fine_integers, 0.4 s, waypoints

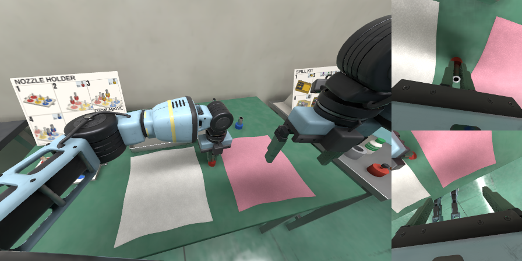R 374 -216 231, 0 0 -100, 0 -100 0, 110. L 504 -47 36, 0 0 -100, 27 -96 0, 14. Base. Head 3 43. Camera 188 4 477, 73 4 -68, 5 -100 0
37368,-21640,23087,31416,-10,19,11000,50417,-4722,3608,-31115,-4257,6,1431,0,0,0,491,7489

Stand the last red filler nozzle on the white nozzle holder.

37346,-21639,23083,31415,-11,19,11000,50345,-4422,7344,-31115,-4271,3,0,-19,10,0,494,7489
